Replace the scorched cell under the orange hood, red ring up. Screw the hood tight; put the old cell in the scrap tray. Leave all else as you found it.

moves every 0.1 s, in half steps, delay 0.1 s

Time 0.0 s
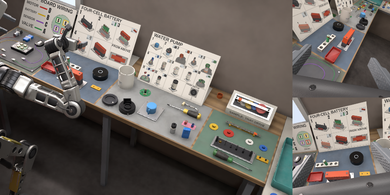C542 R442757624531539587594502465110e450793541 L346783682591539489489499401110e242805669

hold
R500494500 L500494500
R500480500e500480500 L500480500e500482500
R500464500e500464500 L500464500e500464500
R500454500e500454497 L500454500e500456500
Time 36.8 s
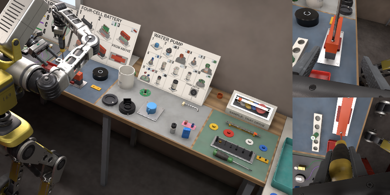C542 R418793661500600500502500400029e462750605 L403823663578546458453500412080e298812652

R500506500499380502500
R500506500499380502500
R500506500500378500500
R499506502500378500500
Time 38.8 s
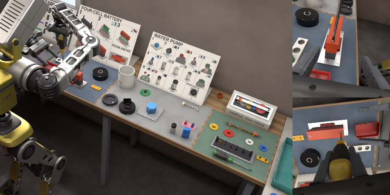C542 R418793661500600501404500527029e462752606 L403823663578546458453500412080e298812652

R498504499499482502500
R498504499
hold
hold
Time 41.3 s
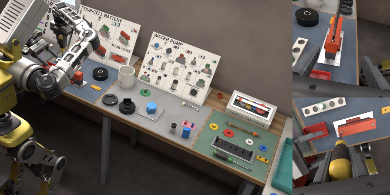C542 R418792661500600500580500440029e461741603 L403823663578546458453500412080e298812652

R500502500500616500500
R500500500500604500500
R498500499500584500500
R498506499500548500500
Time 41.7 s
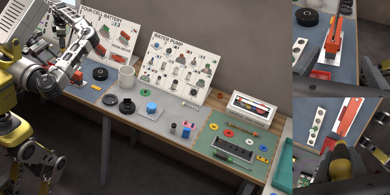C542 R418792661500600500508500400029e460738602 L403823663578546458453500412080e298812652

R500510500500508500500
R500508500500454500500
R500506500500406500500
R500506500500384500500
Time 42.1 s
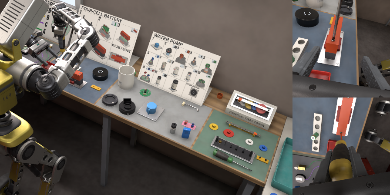C542 R418793661500600500501500400029e460738602 L403823663578546458453500412080e298812652

R502506501499380502500
R502506501499378502500
R500506500500378500500
R500506500500380500500
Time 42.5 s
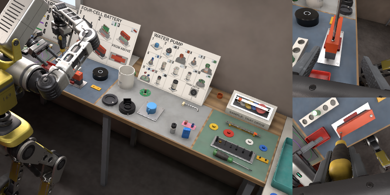C542 R418793661500600500578500437029e461742603 L403823663578546458453500412080e298812652

R502506501499380502500
R502506501499380502500
R500506500500380503500
R500506500500378503500
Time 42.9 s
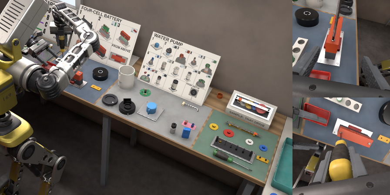C542 R418793661500600500598500521029e461745604 L403823663578546458453500412080e298812652

R499506502499378502500
R499506502499380502500
R499506502499380502500
R500506500500378503500
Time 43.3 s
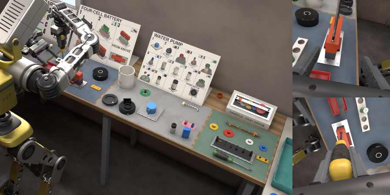C542 R418793661501600500544500590029e462748605 L403823663578546458453500412080e298812652

R500506500499378502500
R497506500499380502500
R497506500499380502500
R498506499499378502500
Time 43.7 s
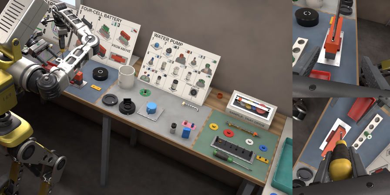C542 R418793661500600500458500591029e462750606 L403823663578546458453500412080e298812652

R500506500499382502500
R500506500499394502500
R500506500499412502500
R498506499500448500500
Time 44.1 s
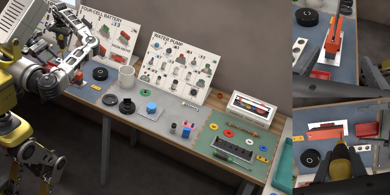C542 R418793661500600500404500528029e462752606 L403823663578546458453500412080e298812652

hold
hold
R500506500499498502500
hold
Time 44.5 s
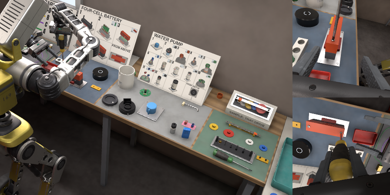C542 R418793661500600501400500506029e462752606 L403823663578546458453500412080e298812652

hold
R500496500
R500488500499508502500
R500488500500548500500
R500496500500594500500e500486497
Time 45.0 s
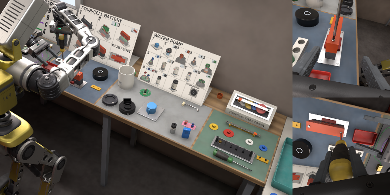C542 R418792661500600500400500508029e462752606 L403823663578546458453500412080e298812652

R500500500500614500500
R502500501500618500500
R502500501500618500500
R500500500500618500500
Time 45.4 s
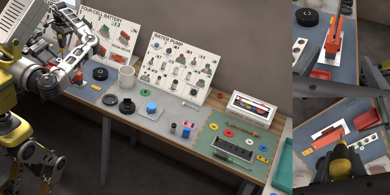C542 R418791661500600500435500576029e462750606 L403823663578546458453500412080e298812652

R501500498500618500500
R501500498500618500500
R500500500500620500500
R500500500500620500500
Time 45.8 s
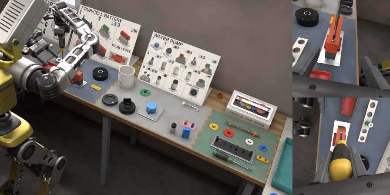C542 R418792661500600500518500598029e462748605 L403823663578546458453500412080e298812652

R500500500500618500500
R500500500500618500500
R498500499500618500500e497480495
R498500499500618500500
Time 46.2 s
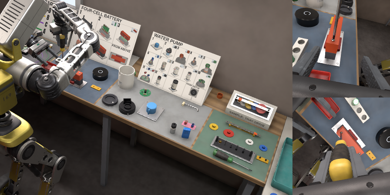C542 R418792661500600500588500547029e461746604 L403823663578546458453500412080e298812652

R501500498500618500500
R500500500500620500500
R500500500498620499500
R497500500500618500500
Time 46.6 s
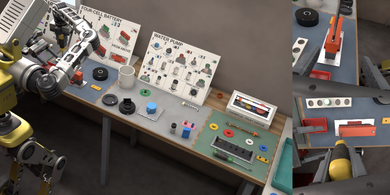C542 R418792661499600500592500460029e461742603 L403823663578546458453500412080e298812652

R498500499500618500500
R500500500500616500500
R500500500500604500500
R500500500500584500500
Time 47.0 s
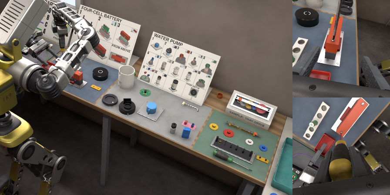C542 R418792661500600500526500404029e460738602 L403823663578546458453500412080e298812652

R500506500500548500500
R500512500500508500500
R500508500500454500500
R500506500500406500500
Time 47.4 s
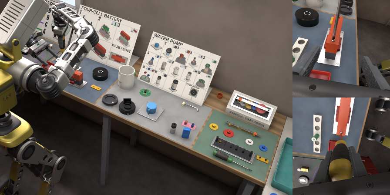C542 R418793661500600500489500401029e459737602 L403823663578546458453500412080e298812652

R500506500500384500500
R500506500500380500500
R502506501500378500500
R502506501499378502500
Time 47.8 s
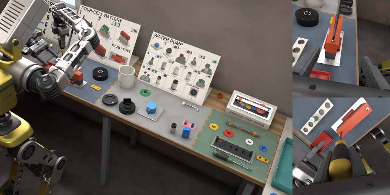C542 R418793661500600500562500421029e460740603 L403823663578546458453500412080e298812652

R502506501499380502500
R500506500500380500500
R500506500500380500500
R502506501499378502500
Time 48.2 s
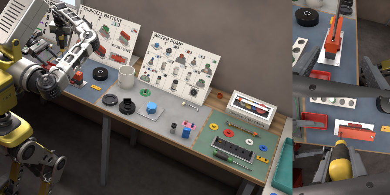C542 R418793661500600500600500499029e461744604 L403823663578546458453500412080e298812652

R502506501499378502500
R500506500500380503500
R500506500502380501500
R499506502499378502500e502508501
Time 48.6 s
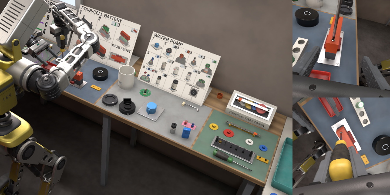C542 R418793661500600500563500577029e462747605 L403823663578546458453500412080e298812652

R499506502499378502500
R499506502499380502500
R499506502499380502500
R499506502499378502500
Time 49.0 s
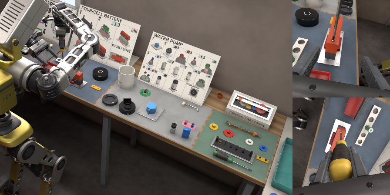C542 R418793661501600500479500598029e462749605 L403823663578546458453500412080e298812652

R498506499499378502500
R498506499499382502500
R500506500499394502500
R500506500499412502500
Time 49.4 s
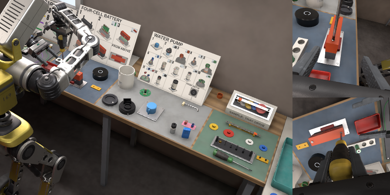C542 R418793661501600500411500545029e462751606 L403823663578546458453500412080e298812652

R500506500499448502500
hold
R498506499500496500500
hold
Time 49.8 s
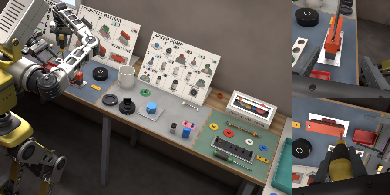C542 R418793661500600500400500506029e462752606 L403823663578546458453500412080e298812652

hold
R500496500
R500488500499506502500
R500488500499548502500
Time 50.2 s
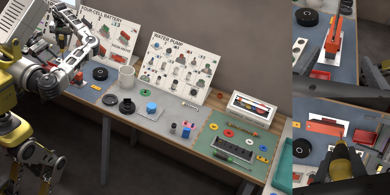C542 R418793661500600500400500506029e462752606 L403823663578546458453500412080e298812652

R502496501500594500500
R502500501500614500500
R500500500500618500500
R501500498500618500500
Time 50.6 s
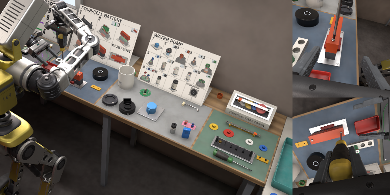C542 R418791661500600500420500560029e461750606 L403823663578546458453500412080e298812652

R501500498500618500500
R500500500500620500500
R500500500500620500500
R500500500500618500500e500482494
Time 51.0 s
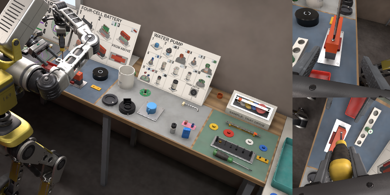C542 R418791661500600500497500600029e462748605 L403823663578546458453500412080e298812652

R500500500500618500500
R500500500500618500500
R500500500500618500500
R501500498500618500500
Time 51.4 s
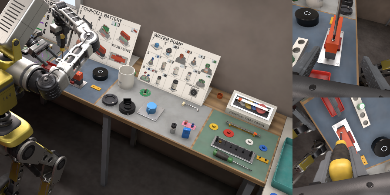C542 R418791661500600500576501565029e461745604 L403823663578546458453500412080e298812652

R500500497500618500500
R498500499500620500500
R497500500500620500500
R500500500498618499500
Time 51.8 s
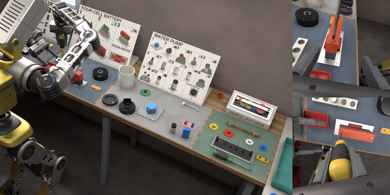C542 R418792661499600500598501481029e461742603 L403823663578546458453500412080e298812652

R500500500498618499500
R500500500500618500500
R499500502500616500500
R499500502500604500500
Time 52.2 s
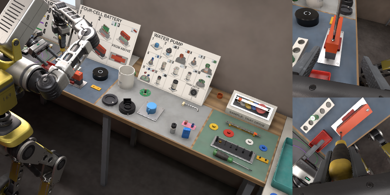C542 R418792661500600500547500412029e460739603 L403823663578546458453500412080e298812652

R500502500500584500500
R500506500500550500500
R500510500500510500500
R500508500500452500500
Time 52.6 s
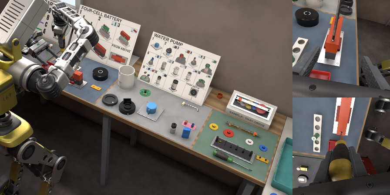C542 R418792661500600500487500401029e459736602 L403823663578546458453500412080e298812652

R498506499500404500500
R500506500500384500500e506514502
R500506500500380500500
R500506500500378500500
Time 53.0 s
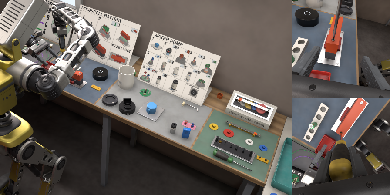C542 R418793661500600500543500410029e460739603 L403823663578546458453500412080e298812652

R502506501499378502500
R502506501499380502500
R500506500502380501500
R500506500502378501500
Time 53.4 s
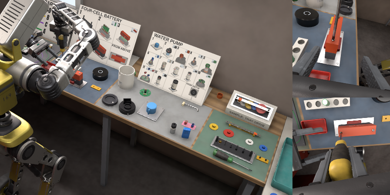C542 R418793661500600500597500477029e461742604 L403823663578546458453500412080e298812652

R502506501499378502500
R502506501499380502500
R500506500500380500500
R500506500502378501500
